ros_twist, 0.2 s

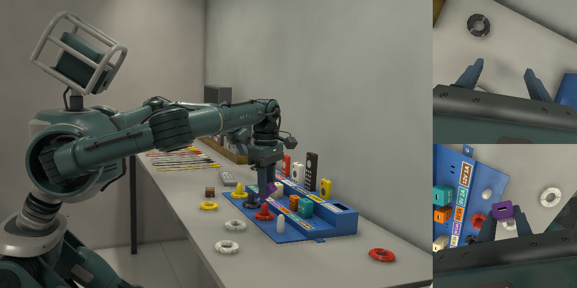R 560 -174 129, 6 -4 -100, -64 -77 0, 31. L 594 428 93, 47 23 -85, 44 -90 0, 76. Base. Camera 347 -1254 463, 7 98 -19, 100 -7 2

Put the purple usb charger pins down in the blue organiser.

right_twist: {linear: {x: 0.063, y: 0.125, z: 0.004}, angular: {x: -0.27, y: -0.35, z: 0.60}}
right_gripper: {position: 0.000}
left_twist: {linear: {x: 0.047, y: 0.228, z: -0.055}, angular: {x: -0.05, y: 0.10, z: 0.10}}
left_gripper: {position: 0.076}
cmd_vel: {linear: {x: 0.000, y: 0.000}, angular: {z: 0.00}}
